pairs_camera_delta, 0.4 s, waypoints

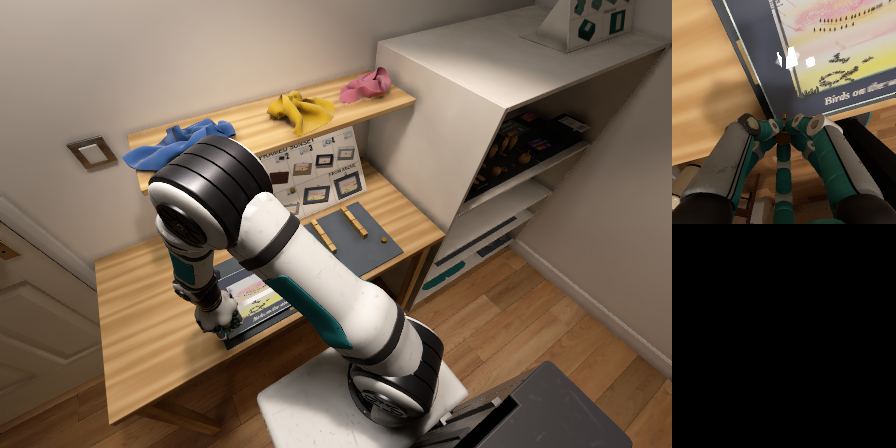R -313 290 838, 0 65 76, 75 51 -43, 15, tips 0 -15 146, 14 -4 146, 9 13 146, -10 13 146, -16 -5 146. Base. Head -32 50. Camera 910, 0 -64 -77

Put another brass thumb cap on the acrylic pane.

position x=+0 y=+18 z=+22 rotation rx=+0.0 ry=+0.0 rz=+0.1 grip=-14 thumb thumb_x=+0 thumb_y=+9 thumb_z=-5 index index_x=-10 index_y=+2 index_z=-6 middle middle_x=-8 middle_y=-8 middle_z=-6 ring ring_x=+6 ring_y=-11 ring_z=-7 little little_x=+11 little_y=+4 little_z=-6 | base forward=+0 left=+0 turn_left=+0.0 | head pan=+0.2 tilt=+0.0
